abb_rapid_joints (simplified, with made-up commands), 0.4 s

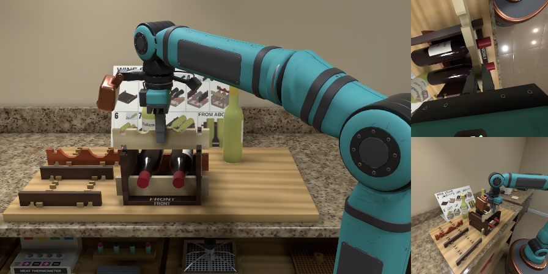R joints -32 -8 95 0 93 -47, 492 269 1088, 0 0 -100, -98 19 0, 11. Camera -463 342 1450, 92 -17 -36, -19 -98 0
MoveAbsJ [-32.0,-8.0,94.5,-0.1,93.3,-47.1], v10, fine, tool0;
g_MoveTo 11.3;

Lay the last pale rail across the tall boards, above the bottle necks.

MoveAbsJ [-32.1,-8.1,95.9,-0.1,92.1,-47.5], v30, fine, tool0;
g_MoveTo 0.0;
